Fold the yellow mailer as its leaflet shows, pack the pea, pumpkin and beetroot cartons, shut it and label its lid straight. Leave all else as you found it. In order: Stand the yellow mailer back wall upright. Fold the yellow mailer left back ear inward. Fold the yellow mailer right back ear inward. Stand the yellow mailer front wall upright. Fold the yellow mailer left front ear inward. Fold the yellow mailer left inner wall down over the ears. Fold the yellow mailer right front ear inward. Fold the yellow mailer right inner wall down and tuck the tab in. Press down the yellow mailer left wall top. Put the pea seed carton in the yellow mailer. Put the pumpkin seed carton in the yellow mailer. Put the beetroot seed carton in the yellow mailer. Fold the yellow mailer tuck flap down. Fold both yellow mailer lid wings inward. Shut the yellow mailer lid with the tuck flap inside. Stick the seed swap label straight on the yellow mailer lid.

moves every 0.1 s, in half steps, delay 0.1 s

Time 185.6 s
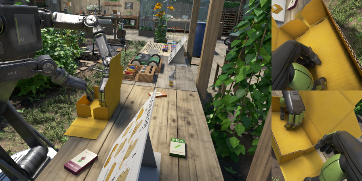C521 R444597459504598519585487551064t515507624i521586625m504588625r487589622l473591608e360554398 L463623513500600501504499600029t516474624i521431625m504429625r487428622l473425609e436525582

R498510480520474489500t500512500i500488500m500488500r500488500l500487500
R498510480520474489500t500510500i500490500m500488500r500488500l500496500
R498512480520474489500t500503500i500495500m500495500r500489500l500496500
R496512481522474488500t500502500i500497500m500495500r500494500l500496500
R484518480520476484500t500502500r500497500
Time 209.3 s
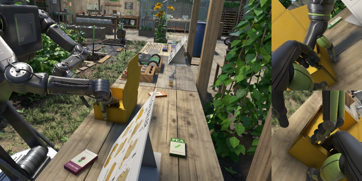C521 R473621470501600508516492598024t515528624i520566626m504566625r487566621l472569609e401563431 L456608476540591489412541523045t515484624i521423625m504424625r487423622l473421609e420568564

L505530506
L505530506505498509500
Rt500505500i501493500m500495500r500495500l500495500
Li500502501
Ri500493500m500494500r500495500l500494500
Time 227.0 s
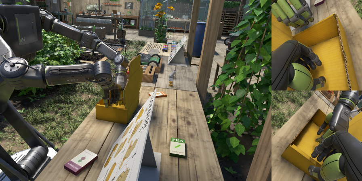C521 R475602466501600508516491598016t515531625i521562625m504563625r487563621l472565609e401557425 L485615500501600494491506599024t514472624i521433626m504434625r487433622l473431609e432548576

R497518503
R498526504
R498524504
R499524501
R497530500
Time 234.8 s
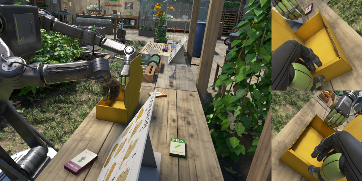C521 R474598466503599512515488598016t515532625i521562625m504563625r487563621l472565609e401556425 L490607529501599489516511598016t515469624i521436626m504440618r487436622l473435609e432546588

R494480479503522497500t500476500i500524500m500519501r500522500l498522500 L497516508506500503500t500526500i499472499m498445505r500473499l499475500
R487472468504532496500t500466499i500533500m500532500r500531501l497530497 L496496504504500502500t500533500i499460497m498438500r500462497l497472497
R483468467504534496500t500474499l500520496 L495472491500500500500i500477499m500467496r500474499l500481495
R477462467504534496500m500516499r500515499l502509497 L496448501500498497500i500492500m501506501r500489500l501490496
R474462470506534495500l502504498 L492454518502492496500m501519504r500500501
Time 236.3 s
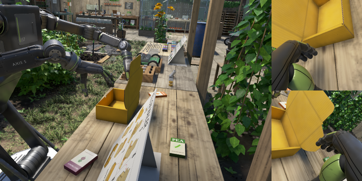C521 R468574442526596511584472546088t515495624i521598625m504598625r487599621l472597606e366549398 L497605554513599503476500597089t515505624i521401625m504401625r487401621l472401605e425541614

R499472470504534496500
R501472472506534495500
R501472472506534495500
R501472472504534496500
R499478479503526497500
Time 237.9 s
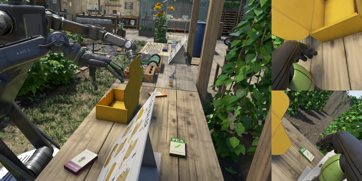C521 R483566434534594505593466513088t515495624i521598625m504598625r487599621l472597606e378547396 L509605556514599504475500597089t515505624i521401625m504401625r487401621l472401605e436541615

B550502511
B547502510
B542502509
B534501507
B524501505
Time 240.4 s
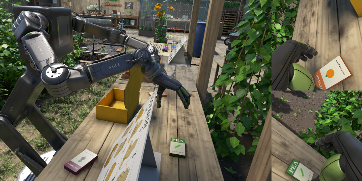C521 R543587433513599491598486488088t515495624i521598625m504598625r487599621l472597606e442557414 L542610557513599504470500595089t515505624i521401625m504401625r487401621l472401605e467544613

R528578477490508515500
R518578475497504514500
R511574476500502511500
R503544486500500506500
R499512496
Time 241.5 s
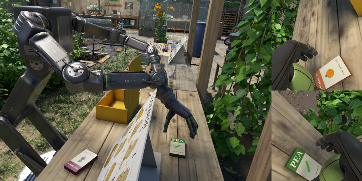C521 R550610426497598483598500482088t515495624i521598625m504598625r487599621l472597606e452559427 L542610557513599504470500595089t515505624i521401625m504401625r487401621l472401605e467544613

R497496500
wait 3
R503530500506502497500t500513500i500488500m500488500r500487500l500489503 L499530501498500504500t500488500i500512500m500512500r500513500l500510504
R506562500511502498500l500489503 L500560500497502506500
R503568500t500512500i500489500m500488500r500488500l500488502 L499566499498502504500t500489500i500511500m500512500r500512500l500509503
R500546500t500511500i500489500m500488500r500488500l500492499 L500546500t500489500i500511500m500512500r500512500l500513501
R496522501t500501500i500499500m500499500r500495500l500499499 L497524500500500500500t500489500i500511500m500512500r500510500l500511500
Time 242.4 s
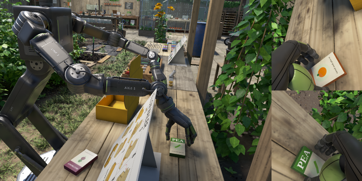C521 R551622426497599488598501481062t515509624i521585626m504585625r487585621l473582611e453561431 L542622557510599503471500596063t515492624i521414626m504414625r488415621l472412609e467551606

Rt500506500i500498500m500499500r500496500l500500499 L496504501t500497500i500501500m500499500r500503500l500503500
R496498501t501510500i500497500 Lt501492500i500501500m500498500r500501500l500499500
Rt501512499i500494500m500497500 Lt501488499i500502500m500499500
Li500504499m500502499
Rt500511498i500493499m500496499r501498500l500498500 Lt500488498i500507499m500504499l500503500
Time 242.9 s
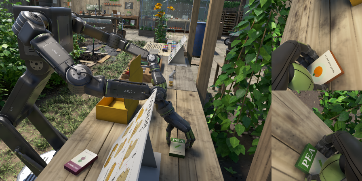C521 R551624426497599488598500481054t516513625i521582626m504582625r487581622l473581609e453562432 L542624557510599503471500596054t515487625i521418626m504418626r487419622l472419609e467551605

Li500508499m500505499
Lt500489499m500504500
Rm500497500r500498500 Li500507500
hold
R496492501 L496494501
R491464505501496501500 L491472503
R483434511501490507500e492480469 L484446504e498468532
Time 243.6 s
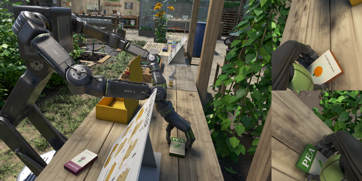C521 R551623426497599488598501482054t515513624i521582625m504582625r487581622l473579609e453562432 L542623557510599503471500596054t515487624i521419626m504419625r487420622l472422609e467551606

R468414522501482513500e491472462 L471432508e491458549
R458408531501474516500 L457434510
R454408535501470518500 L444448511500506500500
R452410534502470520500 L437464509500514500500
R451412533504470519500 L433474508499518501500
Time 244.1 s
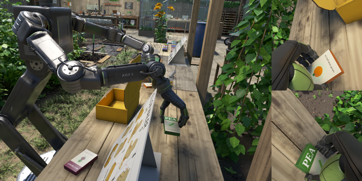C521 R541600433487598487599513502053t515513624i521582625m504582625r487580622l473579609e450556422 L532608559511599503474500597054t515487624i521419626m504419625r487420622l472422609e463542620

R447412531505470514500 L429476506499520501500
R438416525511472506500 L426478506500522500500e473486536
R431416521518474499500 L426478504500522500500t499488498e474484533
R429420518521474496500 L429478498501522501500e478488526
R426422518520474495500 L431482488501522501500e484492518
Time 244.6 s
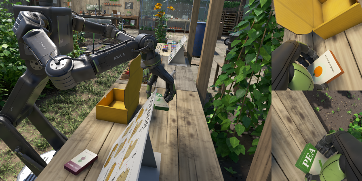C521 R526578440484598493594517529053t515513624i521582625m504582625r487580622l473579609e445550413 L513602560511599500493500600053t515487624i521419626m504419626r487420622l472422609e454539631

R423432518519474496500 L436488475500520500500e491498508
R417444517518472499500 L440492463500520500500
R409466520517470500500 L439494456499522501500
R400482520516468502500 L443494457499520501500
R396490518514466503500 L464494476500512500500
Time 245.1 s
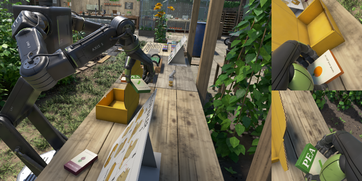C521 R503564446487599505583509555053t515513624i521582625m504582625r487580622l473579609e431548402 L496600551511599498513500599053t515487624i521419626m504419626r487419622l472422609e452538634

R398490520514468503500e432484465 L486496494
R399490521514468503500e430476467 L499498501
R402492524514466503500
R417508534513466505500
R438526548507468504500
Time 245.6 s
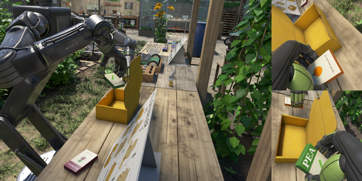C521 R474563453481597512560502580053t515513624i521582625m504582625r487580622l473579609e410542392 L493600549511599498517500599053t515487624i521419626m504419626r487419622l472422609e453538633

R460546565504466504500t499511499r500498500
R475558579501466504500
R482562583500466503500
R483564582500468500500
R496562578497476491500
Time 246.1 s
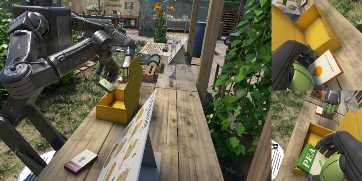C521 R467577471475597507534502594054t515513624i521582625m504582625r487580622l473579609e417553398 L493600549510599498517500599053t515487624i521419626m504419626r487419622l472422609e453538633

R512558574495486483500
R529556572495494474500
R539556570494498467500
R543558569494500464500
R542558565495500466500
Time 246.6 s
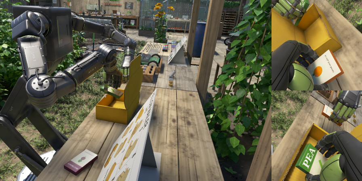C521 R476596492498600499525501597054t515513624i521582625m504582625r487580622l473579609e428569414 L493600549511599498517500599053t515487624i521419626m504419626r487419622l472422609e453538633

R531566548495502474500
R518574527496502484500
R507580510
R500580500502500496500
R499564499
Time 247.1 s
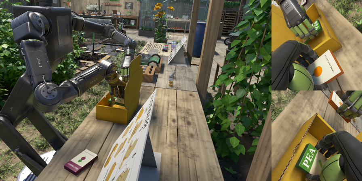C521 R481614500511599496525501597054t515513624i521582625m504582625r487580622l473579609e427577420 L493600549511599498517500599053t515487624i521419626m504419626r487419622l472422609e453538633

R499542499
R499518499
Rt501511499
R499498499
hold
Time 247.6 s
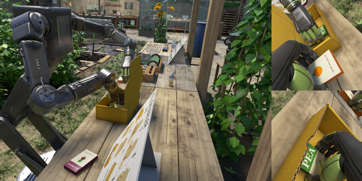C521 R481622500512599497525500597054t515513624i521582625m504582625r487580622l473579609e423579421 L493600549511599498517500599053t515487624i521419626m504419626r487419622l472422609e453538633

hold
hold
hold
R499500499
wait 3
Rt500506500i500497500m500498500r500499500
Rt499500500i500499500m500500501r500500501
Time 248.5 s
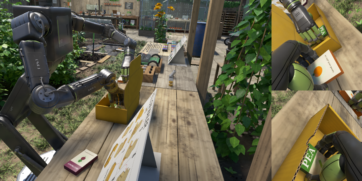C521 R481623499512599497525500597054t515513624i521582625m504582625r487580622l473579609e423579421 L493600549511599498517500599053t515487624i521419626m504419626r487419622l472422609e453538633

Rt500498500i500502500m500502500r500502500l500502500
Rt500496500i500504500m500505500r500504500l500505500
Rt500490500i500511500m500510499r500512499l500513499
Rt500484500i500515500m500515500r500516500l500516497
Rt500487500r500513500
Rt500493500m500506500l500507497
Lt500489499m500503499r501503499
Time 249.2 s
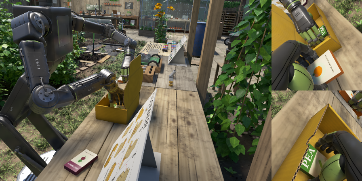C521 R481623499512599497525500597086t515497624i521597625m504597626r487597622l473596607e423579421 L493600549511599498517500599053t515487624i521419626m504419626r487419622l472422609e453538633

hold
R497488500
R497468500
R497440494
R495416486
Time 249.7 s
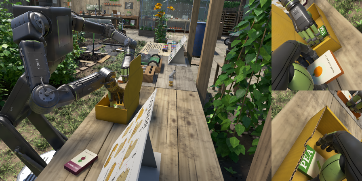C521 R481618499512599497525500597089t515495624i521598625m504598625r487598622l472599605e424577420 L493600549511599498517500599053t515487624i521419626m504419625r488420621l472422609e453538633

R488408473500502506500
R479424457500504514500
R471446437502506523500 L495498489
R463464423503508530500 L494498470500502500500e519496482
R459472415502508534500 L489498442500506500500
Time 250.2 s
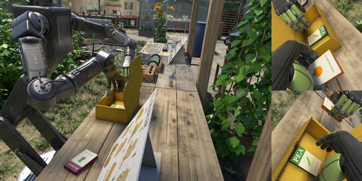C521 R477600490503600498527502596089t515495624i521599625m504598625r487598622l472599605e425569412 L493600549511599498517500599053t515487624i521419626m504419625r488420621l472422609e453538633

R459476412503508535500 L486496415501506499500
R462480413500512533500 L482498399500506500500
R467484416496518525500 L479496393500508500500
R473490421494524517500 L479500396500508500500e549506418
R478496422491530508500 L479504396500506500500e544508415
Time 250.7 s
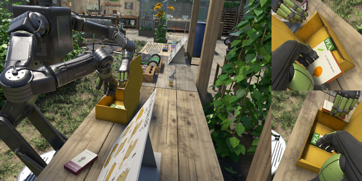C521 R466594467474597500537510593089t515495624i521599625m504598625r487598622l472599605e414555398 L489600526510599498522500597053t515487624i521419626m504419625r488420621l472422609e464540618

R481500422487534504500 L479514402e535514415
R484500422486534502500 L477526409e525520419
R482500423486534502500 L482544432e512528437
R484500425487534504500 L492568471e497540465
R485498426487534504500 L499572499e489540486
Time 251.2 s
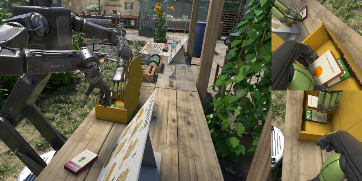C521 R460594442468595499565522573089t515495624i521599625m504598625r487598622l472599605e397525388 L484608499510600498525500597053t515487624i521419626m504419625r488420621l472422609e472547595

R485498426486534502500 L500556506
R488502429486534500500 L498532504
R492508439487534498500
R496514449487534498500
R500518456486532497500 L499498501
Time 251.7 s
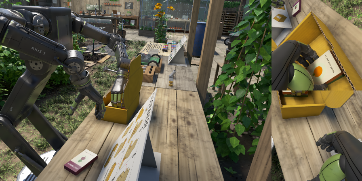C521 R458595423467594498584530545089t515495624i521599625m504598625r487598622l472599605e394502390 L484619500510599498525500597053t515487624i521419626m504419625r488420621l472422609e471552594

R501520460485534495500
R502518465486534494500
R502518465487534495500 Lt501488499r500502500
R501518463487534495500
R503520462486534494500
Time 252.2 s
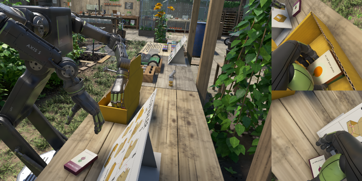C521 R459601413469595496594531516089t515495624i521599625m504598625r487598622l472599605e395500391 L484619500510599497525500597053t515487624i521419626m504419625r488420621l472422609e471552594

R503520462486534494500
R502516468489534491500
R501512475495532486500
R501508480498530483500
R500508483499532482500
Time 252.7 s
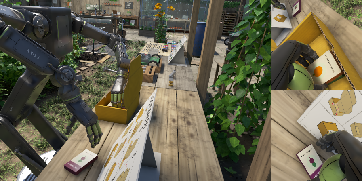C521 R460606403476597496596523483089t515495624i521599625m504598625r487598622l472599605e393503390 L484619500510599497525500597053t515487624i521419626m504419625r488420621l472422609e471552594

R499508484499532479500
R499508484499530479500
R500508483499532482500
R500508483499532482500
R499506487499524484500
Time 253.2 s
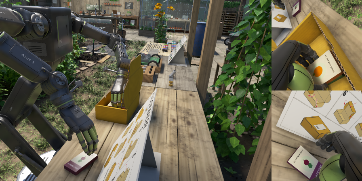C521 R461609398494600500588505453089t515495624i521599625m504598625r487598622l472599605e390508389 L484619500510599497525500597053t515487624i521419626m504419625r488420621l472422609e471552594

R499502496500512492500
hold
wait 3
R497496503
hold
L500498503
